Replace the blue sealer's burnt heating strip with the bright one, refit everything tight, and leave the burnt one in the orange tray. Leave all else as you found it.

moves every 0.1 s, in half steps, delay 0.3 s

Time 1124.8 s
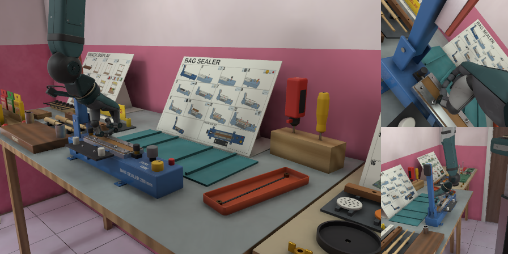C516 R442570470506600501555496583000t518536606i519555608m507544568e429431448

hold
Rt500508496m500501498
hold
hold
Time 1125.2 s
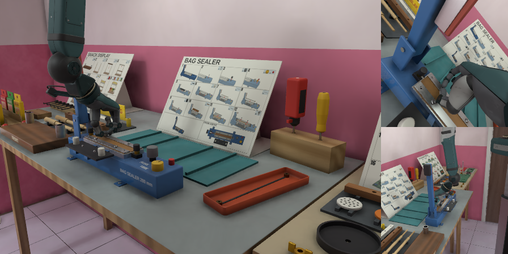C516 R442570470506600501556496583000t518536606i521554609m507544565e429431448

Rt501505497i499495497m500500502
Rt500498500i501504500m500500503
Rt499497500m500500504
Rt497497500i503504500
Rt495499500i504501500m500500502
Rt495500500i505499500m500500502
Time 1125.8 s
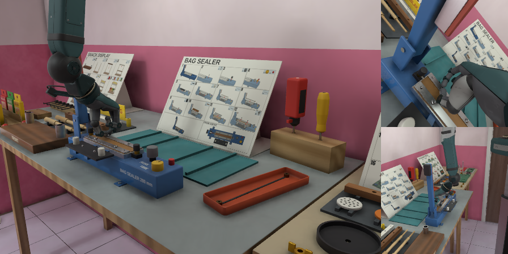C516 R442570470506600501555496583000t518536606i522555608m507545565e429431448

Rt496501500i503498500
Rt500504499i500495499m500500502
Rt504509498i496491497
Rt507512496i494489495
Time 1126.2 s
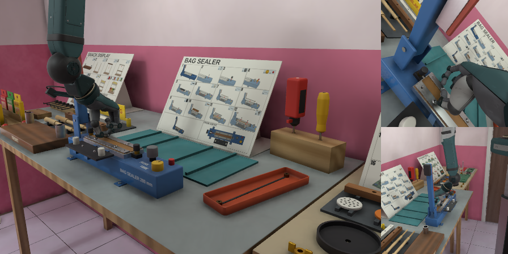C516 R441571470506600501555496583002t513534606i527557608m507545569e429431448

Rt507508498m500500501
Rt507508497
Rt506508496i495492495
Rt506509495
